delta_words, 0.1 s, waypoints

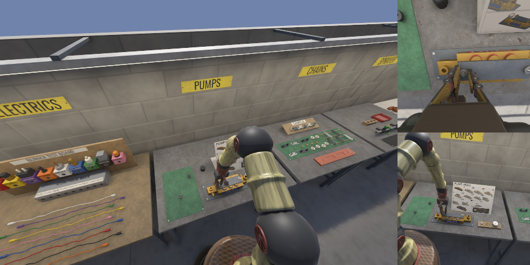R 152 962 452, 0 100 0, 96 0 29, 20. Base. Camera 1058, 0 69 72, 100 0 0

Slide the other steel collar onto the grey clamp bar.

R up 1 near 1 tipaway 0 open 10 B500500500
